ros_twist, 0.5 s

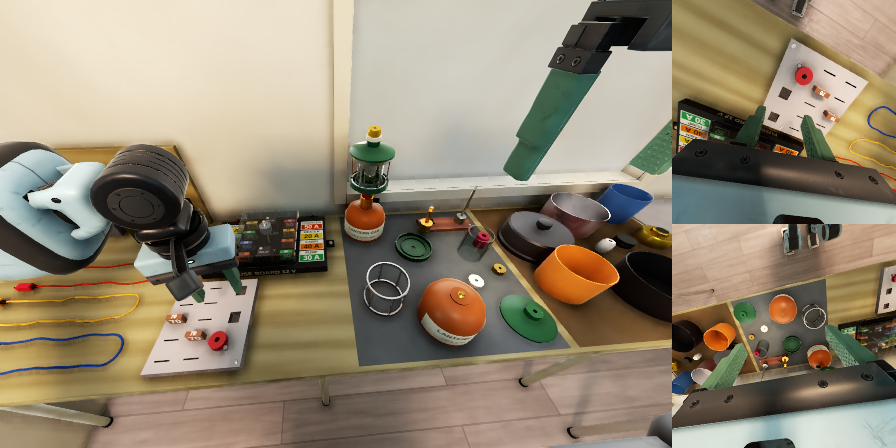R 365 -231 362, 0 0 -100, 0 100 0, 110. L 432 176 107, 1 0 -100, -20 98 -1, 50. Base. Camera 212 -7 449, 73 -6 -68, -8 -100 0

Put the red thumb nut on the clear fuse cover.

right_twist: {linear: {x: 0.000, y: 0.000, z: 0.000}, angular: {x: 0.00, y: 0.00, z: 0.00}}
right_gripper: {position: 0.110}
left_twist: {linear: {x: -0.091, y: 0.020, z: -0.073}, angular: {x: 0.00, y: 0.00, z: 0.10}}
left_gripper: {position: 0.050}
cmd_vel: {linear: {x: 0.000, y: 0.000}, angular: {z: 0.000}}
